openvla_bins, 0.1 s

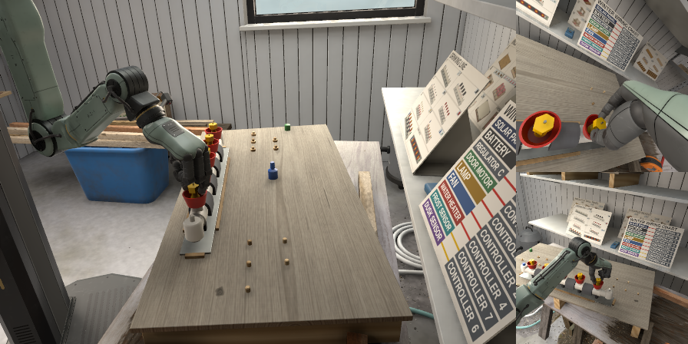R -148 30 902, 8 90 44, 86 17 -49, 14, tips 22 33 149, 21 78 151, 8 54 83, -14 50 75. Base. Camera 1264, -7 -90 -44

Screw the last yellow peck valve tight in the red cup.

128 128 128 128 128 128 34 123 129 128 133 127 128 128 128 128 128 128 128 128 128 128
